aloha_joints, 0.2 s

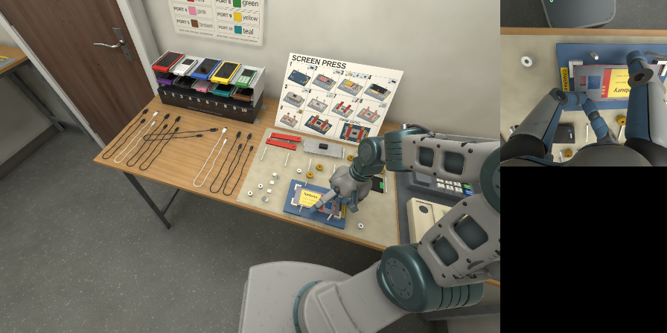R joints 60 -74 1 139 -2 35 -19, 405 -67 45, 8 5 -100, 82 56 9, 0, tips 0 -7 157, 98 0 156, 0 9 157, -98 0 155. Torso joints 531. Base. Camera 12 172 692, 59 8 -80, 13 -99 0
[1.050, -1.297, 0.014, 2.430, -0.036, 0.612, -0.332, 0.00, 0.000, -0.007, 0.157, 0.098, 0.000, 0.156, 0.000, 0.009, 0.157, -0.098, 0.000, 0.155, 0.531, 0.000, 0.000, 0.000]

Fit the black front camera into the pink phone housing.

[1.135, -1.385, 0.065, 2.389, -0.045, 0.591, -0.325, 0.00, 0.000, 0.007, 0.149, 0.099, 0.000, 0.155, 0.000, -0.012, 0.144, -0.098, 0.000, 0.156, 0.531, 0.000, 0.000, 0.000]
